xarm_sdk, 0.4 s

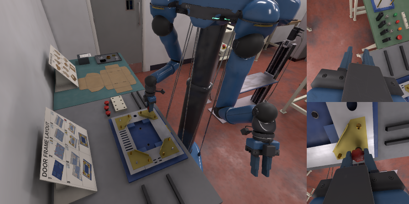R 174 -219 84, 0 0 -100, -50 -86 0, 33. L 395 446 285, 48 33 -81, 57 -82 0, 30. Base. Camera 874 281 861, -64 -43 -64, -58 81 3
right.set_servo_cartesian([173.9, -219.4, 83.5, 179.9, -0.2, -30.3])
right.set_gripper_position(300)
left.set_servo_cartesian([394.8, 446.0, 284.7, 180.0, -35.7, 34.9])
left.set_gripper_position(275)
base.move(0.0, 0.0, 0.0)

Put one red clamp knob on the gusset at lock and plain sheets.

right.set_servo_cartesian([174.1, -219.0, 77.4, 179.9, -0.2, -30.3])
right.set_gripper_position(208)
left.set_servo_cartesian([394.8, 445.8, 284.7, 180.0, -35.7, 34.9])
